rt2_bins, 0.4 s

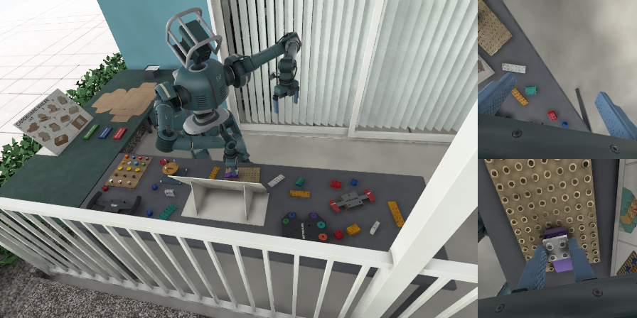R 392 -72 51, 0 0 -100, 78 -62 0, 31. L 430 250 340, 0 -2 -100, -1 100 -2, 110. Base. Camera 1304 -455 1129, -64 29 -71, 53 84 -13

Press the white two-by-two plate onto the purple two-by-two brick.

0 129 129 123 129 129 128 254 128 128 128 128 128 128 0 128 128 128
